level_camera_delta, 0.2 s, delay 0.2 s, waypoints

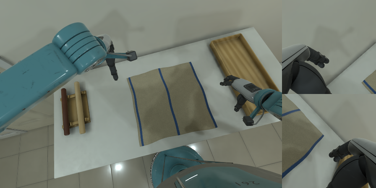R 305 574 198, 1 100 5, -26 -5 97, 96, tips 15 -12 123, 21 106 124, 4 106 125. L -136 389 268, 0 100 0, 22 0 -98, 96, tips 15 12 123, 21 -106 124, 4 -106 125. Base. Camera 1542, -10 93 36, 99 10 0

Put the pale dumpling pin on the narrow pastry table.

R504503488494503501500t500500500i500500500m500500500 L500501500 B500500500
